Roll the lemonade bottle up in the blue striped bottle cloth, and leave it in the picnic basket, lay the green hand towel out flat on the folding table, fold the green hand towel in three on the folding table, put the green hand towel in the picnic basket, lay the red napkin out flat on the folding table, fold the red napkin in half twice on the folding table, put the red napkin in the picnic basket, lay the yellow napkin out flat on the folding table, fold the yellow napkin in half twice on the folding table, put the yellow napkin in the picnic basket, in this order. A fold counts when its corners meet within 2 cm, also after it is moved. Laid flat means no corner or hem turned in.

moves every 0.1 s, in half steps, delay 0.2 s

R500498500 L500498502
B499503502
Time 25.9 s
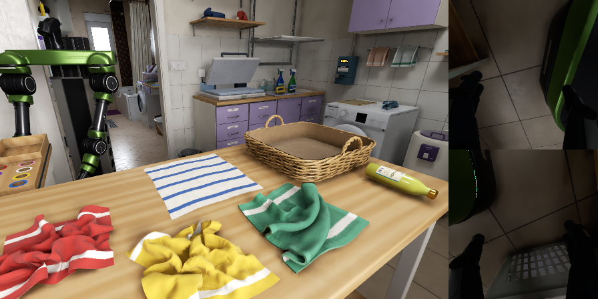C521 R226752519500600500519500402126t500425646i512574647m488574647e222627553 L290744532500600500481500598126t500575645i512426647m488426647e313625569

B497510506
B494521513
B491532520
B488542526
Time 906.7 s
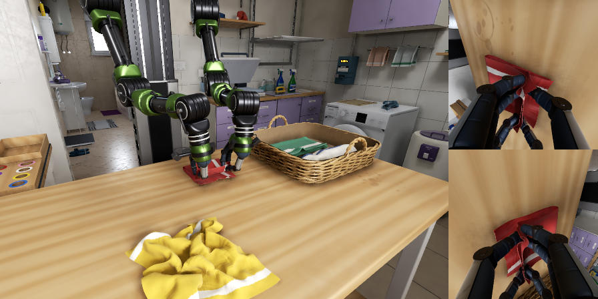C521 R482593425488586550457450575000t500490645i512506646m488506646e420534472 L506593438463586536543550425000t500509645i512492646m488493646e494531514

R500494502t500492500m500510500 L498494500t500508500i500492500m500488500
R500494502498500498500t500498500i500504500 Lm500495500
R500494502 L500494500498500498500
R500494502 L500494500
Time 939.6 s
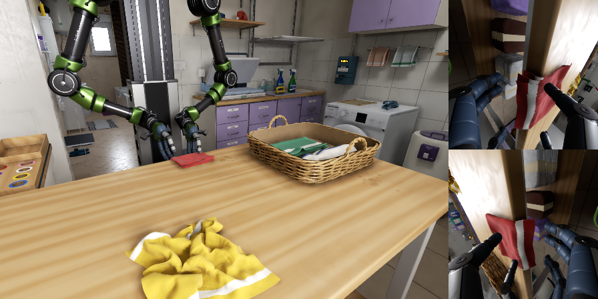C521 R447598478549570448463571560069t500456646i512542647m488543647e347527487 L472605491525570433537429440069t500544646i512458647m488457647e505530587

hold
L500500500
L502500500
L502500498
hold
L504500497
hold
L504500499
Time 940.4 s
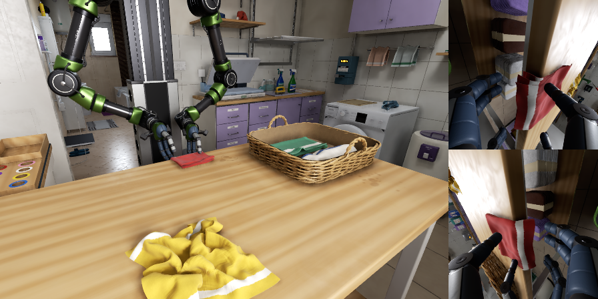C521 R447598478549570448463571560069t500456646i512542647m488543647e347527487 L473605491525570433537429440069t500544646i512458647m488457647e504530587

L502500500
L502498500
L502498498
hold
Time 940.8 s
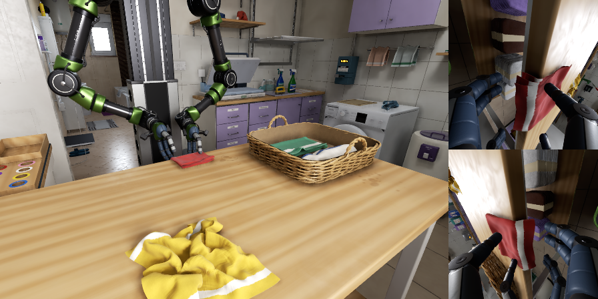C521 R447598478549570448463571560069t500456646i512542647m488543647e347527487 L473605491525570433537429440069t500544646i512458647m488457647e504530588

L502500500
hold
hold
R502508500 L500496500
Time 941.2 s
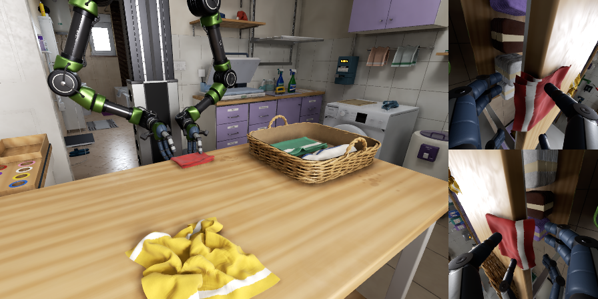C521 R447598478549570448463571560069t500456646i512542647m488543647e347527487 L473605490525570433537429440069t500544646i512458647m488457647e504530588

R504514497498500498500 L498492498498500498500
R505518495496500499500 L496490499496500499500
R507518495495500497500 L496492499495500497500
R509516492 L498494498
R509514490 L500498498498500498500
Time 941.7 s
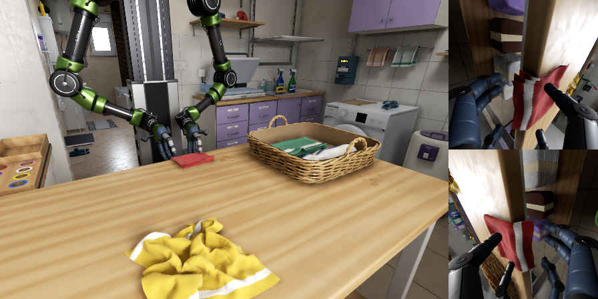C521 R448601478549569447464572559069t500456646i512542647m488543647e348527488 L473604490526569432537428441069t500544646i512458647m488457647e504530588

R510512486498500498500 L503498495498500498500
R512508484 L505500493
R511506480 L506500489
R513504480 L508500487
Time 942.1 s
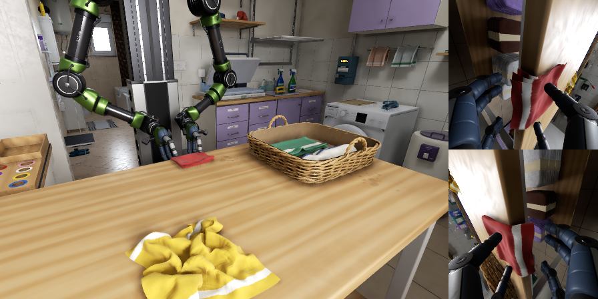C521 R449603476550567446464573558069t500456646i512542647m488543647e350528491 L473603489526568431536427442069t500544646i512458647m488457647e504530588

R513502480 L510500486
R513500482 L510500484
R511500482 L510500484
R510498484 L510498484
